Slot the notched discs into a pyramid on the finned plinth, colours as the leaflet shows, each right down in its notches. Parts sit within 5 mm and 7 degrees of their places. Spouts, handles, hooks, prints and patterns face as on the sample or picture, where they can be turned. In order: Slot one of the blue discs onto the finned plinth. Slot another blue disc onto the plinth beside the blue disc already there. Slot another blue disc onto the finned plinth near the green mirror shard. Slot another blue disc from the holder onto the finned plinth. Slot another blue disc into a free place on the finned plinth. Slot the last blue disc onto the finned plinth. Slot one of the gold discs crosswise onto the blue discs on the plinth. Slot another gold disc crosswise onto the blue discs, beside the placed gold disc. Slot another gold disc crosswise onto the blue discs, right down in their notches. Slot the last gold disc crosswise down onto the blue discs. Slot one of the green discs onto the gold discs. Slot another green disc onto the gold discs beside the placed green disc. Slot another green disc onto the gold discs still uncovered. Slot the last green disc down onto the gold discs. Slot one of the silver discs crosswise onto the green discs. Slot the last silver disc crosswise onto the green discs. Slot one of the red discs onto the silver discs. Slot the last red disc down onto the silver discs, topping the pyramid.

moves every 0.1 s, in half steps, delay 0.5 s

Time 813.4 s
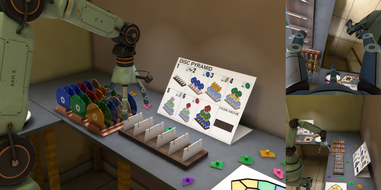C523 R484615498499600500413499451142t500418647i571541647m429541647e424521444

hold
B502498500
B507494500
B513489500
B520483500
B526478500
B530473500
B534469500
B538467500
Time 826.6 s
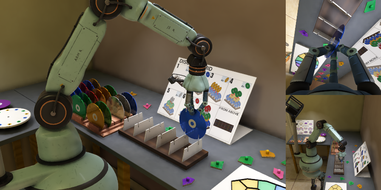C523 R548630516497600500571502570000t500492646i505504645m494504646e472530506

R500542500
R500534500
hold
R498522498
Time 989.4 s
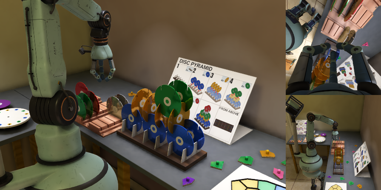C523 R453617575501600499573500569019t500482646i515509647m485508647e422518503

R463536535
R478530522
R489526509
R496518504
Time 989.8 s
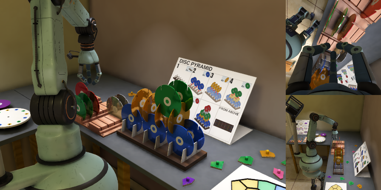C523 R437627588501600498573501569019t500482646i515509647m485508647e423521515

R500510502
R500504500
hold
hold
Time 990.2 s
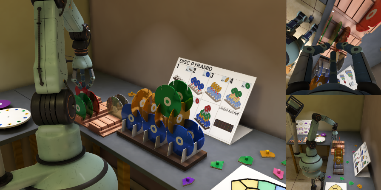C523 R432634593500600498573501568019t500482646i515509647m485508647e423524522

hold
R502510498498500500500
R504522496498500502500t500504500i496498500m504498500
R502532498
R502536500t500504500i496498500m504498500
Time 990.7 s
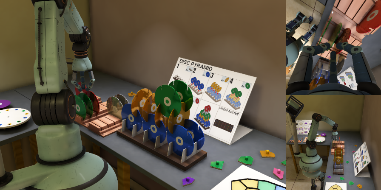C523 R431635593500600498573501568019t500482646i515509647m485508647e423524523

R500530500t500504500i496497500m505498500
R500520500t500504500i496497500m505498500
R500510500t500504500i496497500m505497500
Rt500505500i495497500m505497500
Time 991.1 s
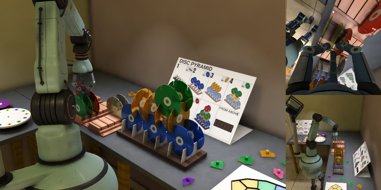C523 R432640593499600497573502568013t500485646i512507647m488507647e423525525

Rt500499500i500500499m505497500
Rt500508495i490494493m510493493
R500502500t500516490i480488484m519488484
Rt500522486i473484478m525484476
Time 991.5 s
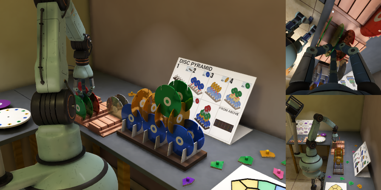C523 R432644593499600497573502568005t500489647i509505647m492505647e423526527

Rm524485478
Ri475486480
R500498500t500520488m524486480
R500492500
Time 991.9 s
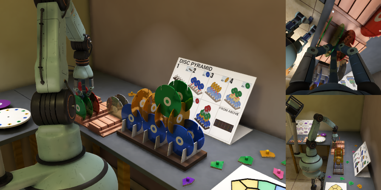C523 R432644593499600497573502568000t500490646i507504645m495504646e423526528

R500482500
R500468500
R500456500
R502446498
R508440495
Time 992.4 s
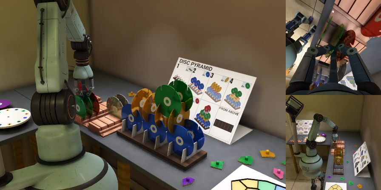C523 R432644593499600497573502568000t500491645i506503645m495503645e423526527

R521436490
R539438481
R556438471
R567438464
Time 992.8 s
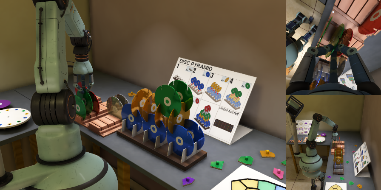C523 R432634592499600498573502568000t500491645i506504645m495504645e423524522

R575440460
R579444457
R581448455
R583450455
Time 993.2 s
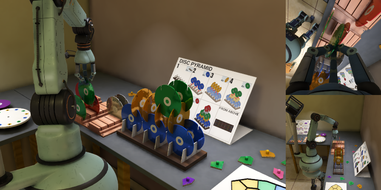C523 R438622589499600498573502569000t500491645i506504645m495504645e423521513

R585452455498498498500
R585456455
R587458455
R587458455498500500500
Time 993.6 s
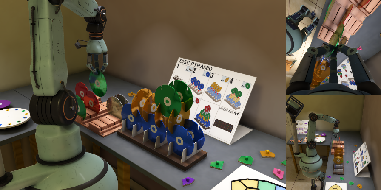C523 R454609581498600498573502569000t500491645i506504645m495504645e424519505

R589460455
R589464455
R587468455
R588470453
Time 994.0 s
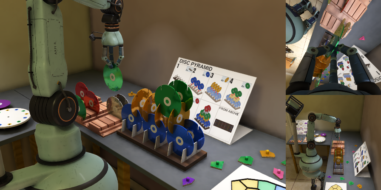C523 R473599571499600498572502569000t500491645i506504645m495504645e424518503

R581476457
R569484464
R554496471
R538506479
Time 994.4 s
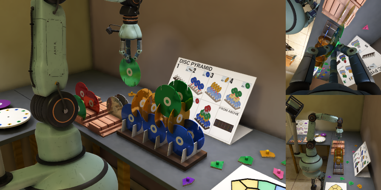C523 R492590561498600498572503569000t500491645i506504645m495504645e429518505

R521514488
R508520497500498500500
R500516500
R500508500
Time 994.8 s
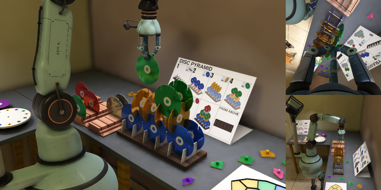C523 R508586552498600498572503569000t500491645i506504645m495504645e437519507

R500504500
hold
hold
hold
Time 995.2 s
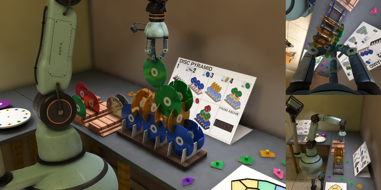C523 R512589550498600498571503570000t500491645i506504645m495504645e439520508

hold
R498506500502502500500
R498514500502504502500
R500522500502504502500
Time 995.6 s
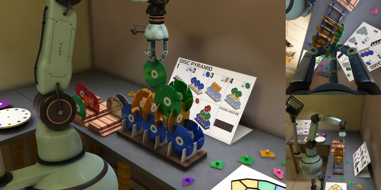C523 R512590550498600498571503570000t500491645i506504645m495504645e439520508

R500526500
R500524500500502502500
R500522500t500515491i481489486m519489485
R500516500t500505497i493496496m507496496
R500516500t500499500i501500500m499500500
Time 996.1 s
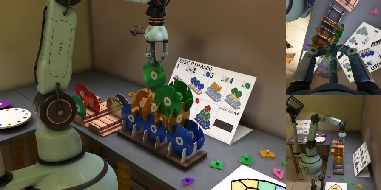C523 R512593550497600499573502569000t500491645i506504645m495504645e439520508

R502518500t500499500
R502520500
R500528500
R500542500
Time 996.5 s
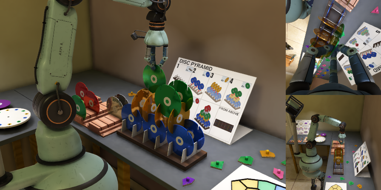C523 R512596550497600500573503568000t500490645i506504645m495504645e440520508

R500554500500500498500
R500560500t500499501i502501501m503497501
R498550500t500506497i493495496m508494495
R498538500t500514492i482490488m518489486
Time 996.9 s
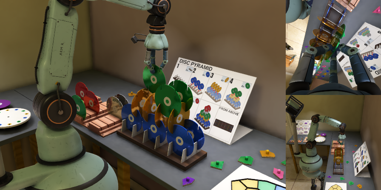C523 R512602550497600499573503568003t500488646i508505645m493505646e440520509

R500524500t500521487i475485479m524485477
R502512500502500498500t500519488i476487481m523486480
R502510498m522486481
Rt500518490
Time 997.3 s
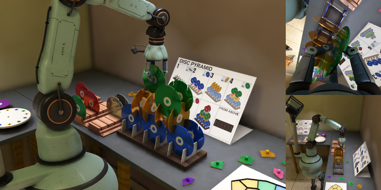C523 R512612550497600499574503568003t500488646i508505646m495504647e442521511

hold
hold
R504508500501500508500
R506510498503500516500
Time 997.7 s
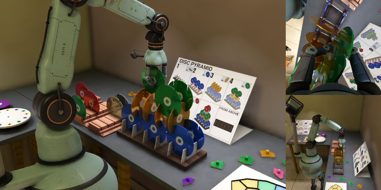C523 R512615550498600500574501568000t500490644i507503644m497503644e442521511

R506518498503502516500t500518489
R504526498503502510500
R502532498
R502536498
R502536498
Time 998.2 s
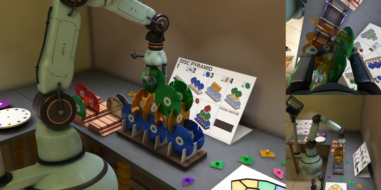C523 R512615550495600501574503568000t500491645i507503644m497504644e445522512

R500532498
R500526498
R502524498
hold
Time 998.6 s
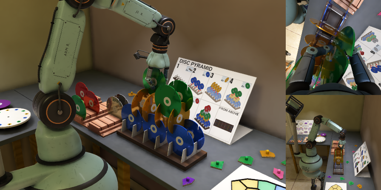C523 R512618550489599503574506567000t500491644i507504644m497504644e448523513

hold
R502524496502500502500
R502526496506500502500
R502526496508500503500
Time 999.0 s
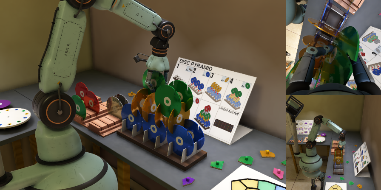C523 R512620550489599503574506567000t500491644i507504644m497504644e448523513

R502526494508500503500
R502526496
R502526496
hold
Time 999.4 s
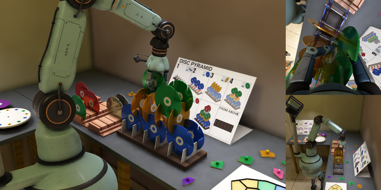C523 R512620550489599505574504567000t500491644i507504644m497504644e448523512

hold
R502532498500498500500
R502538498498498498500
R502540498496500498500
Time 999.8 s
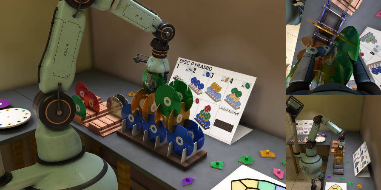C523 R512620550489599509574502567000t500491644i507504644m497504644e448522512

R502548498
R502552498
R502556498
R502550500
R500530496
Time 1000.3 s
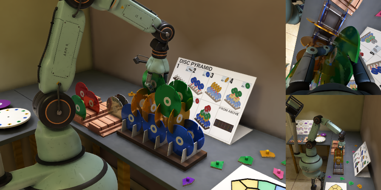C523 R512621550490599508574502567000t500491644i507504644m497504644e448522512

hold
hold
R504530496
R504532496
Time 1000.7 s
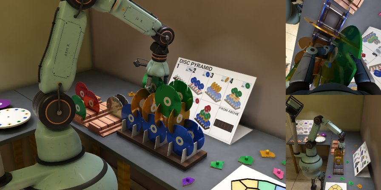C523 R512625550490599508574502567000t500491644i507504645m498504644e449523513

R505532494498500498500
hold
hold
R503524494t500513493i481489487m516489487
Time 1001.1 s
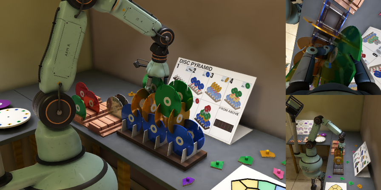C523 R512625550490599508574502567000t500491644i508504645m498504644e449523513

R503516494t500505498i493496496m506496496
R504512496t500499500i501500500m499500500
R504510496t500499500m499500500
R504506496
R502504498i498499499
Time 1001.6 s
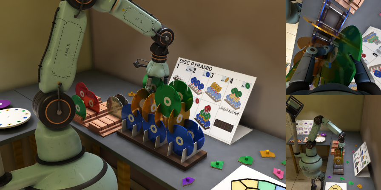C523 R512625550490599508574502567000t500491644i508504645m498504644e449523513

R502502500
R500500500t500501499
R500492500m499498499
R500482500
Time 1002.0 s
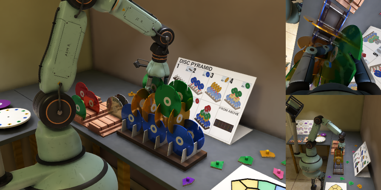C523 R513625550491599507574502567004t500489645i511505646m498506644e449523512

R500464500t500501499
R500448500t500498499i502501499m498500499
R500432500t500497499m497501499
R500418500
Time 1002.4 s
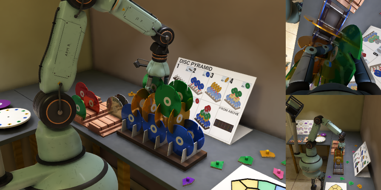C523 R513624550491599507574502567004t500489645i510505646m496505644e448523512

R500412498t500499500
R500414500t500501501m496502501
R498430502t500501501i501501500
R492450503t500499502i502501501m496502502
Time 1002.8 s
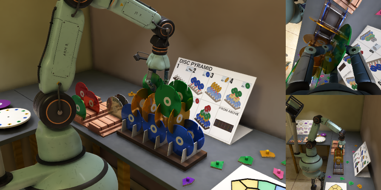C523 R513613550491599507574502567006t500487644i511506645m494506644e445521510

R477476510t500497502i502502502m496501502
R457496518m496501502
R438510527498500498500t500497501i502501501m496501501
R424518532i501501500
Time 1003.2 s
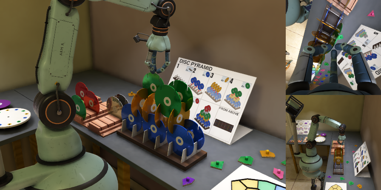C523 R512594550491599507574502568010t500487645i512507645m490508644e441520508

R413526537498500498500
R407532540498500498500
R405536540498500498500
R407538540498498498500
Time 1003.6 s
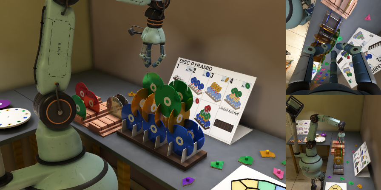C523 R504593553492599506574502567016t500484646i514508647m487509646e435519506

R409538540498498498500
R407540540
R409542540500500498500
R409542540500500498500
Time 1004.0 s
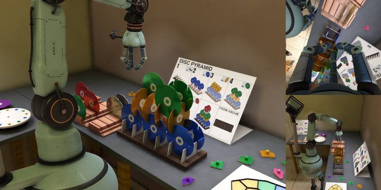C523 R481601563494600503574502567019t500482647i515509646m485509646e425518502

R409544540498500498500
R409548540
R411548539500498500500
R413550539498498498500
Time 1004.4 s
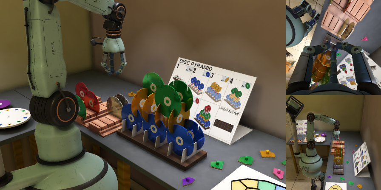C523 R464609570496600502573502568019t500482647i515509646m485509646e422518500

R421550535
R426550532
R442544525500500500500
R459536517
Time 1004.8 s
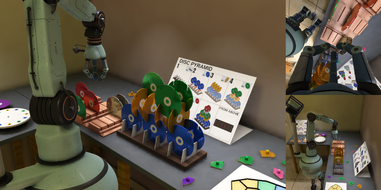C523 R444619578498600500573502568019t500482647i515509646m485509646e422518504

R477532512
R488526505
R496518502
hold
